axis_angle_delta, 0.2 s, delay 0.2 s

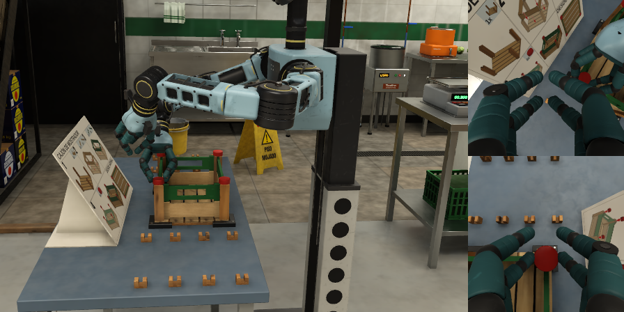R 473 182 157, 0 63 -78, 100 0 0, 25, tips 19 -21 131, 19 20 131, -19 22 131, -19 -22 131. L 539 253 270, 29 -47 -84, -85 -53 0, 6, tips 19 11 131, 19 -11 131, -19 -11 131, -19 11 131. Base. Camera 415 1590 665, -11 -95 -30, -99 11 2

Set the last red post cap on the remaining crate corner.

right position: 0.0 0.0 0.0; rotation: -0.14 -0.99 -0.03 0.1; gripper: 4.5; thumb: 0.0 -1.0 0.0; index: 0.0 1.1 0.0; middle: 0.0 -0.8 -0.4; ring: 0.0 0.8 -0.5
left position: 0.0 0.0 0.0; gripper: 0.6; thumb: 0.0 0.0 0.0; index: 0.0 0.0 0.0; middle: 0.0 0.0 0.0; ring: 0.0 0.0 0.0
base: 0.0 0.0 0.0
